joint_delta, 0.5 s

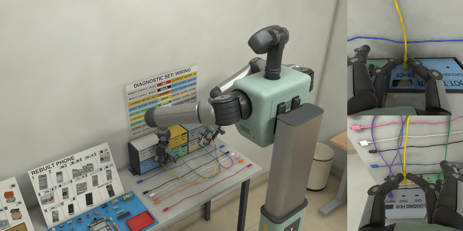R joints 83 17 -112 101 -66 -22 82, 477 -54 165, 18 -1 -98, 0 100 -1, 3, tips 0 -12 144, 23 78 145, 0 9 146, -23 78 145. L joints 71 31 -114 72 -44 -12 35, 587 232 49, 19 -2 -98, 11 99 0, 3, tips 0 11 143, 23 -78 145, 0 -9 146, -23 -77 145. Torso joints 924. Base. Camera -779 1056 1299, 72 -48 -50, -57 -82 -3

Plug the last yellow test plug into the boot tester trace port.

R489489496471512501478497t500522488i500501500m500468478r500500500 L501494502490502504492497t500474485i500500499m500540472r500500500 B500500500
